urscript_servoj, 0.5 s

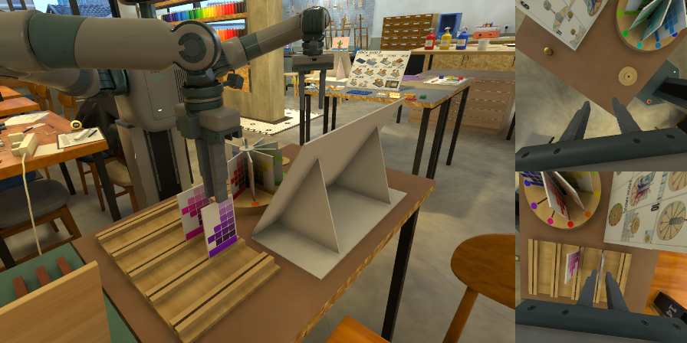R joints 109 37 -108 85 -75 85 -44, 677 -260 158, 0 0 -100, 100 -1 0, 21. L joints 121 56 -110 119 -73 87 14, 503 304 190, 0 0 -100, -72 -70 0, 52. Torso joints 617. Base. Camera 1090 -546 431, -65 63 -43, 71 70 -6
servoj([1.9033, 0.6532, -1.8887, 1.4920, -1.3021, 1.4825, -0.7754]) # right
rq_move(214) # right
servoj([2.1107, 0.9814, -1.9229, 2.0855, -1.2675, 1.5220, 0.2456]) # left
rq_move(152) # left
set_torso([0.617])
set_base([0.000, 0.000, 0.0000])

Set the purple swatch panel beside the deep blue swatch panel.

servoj([1.8730, 0.6561, -1.9226, 1.5114, -1.3244, 1.4229, -0.7650]) # right
set_base([0.000, 0.000, 0.0001])
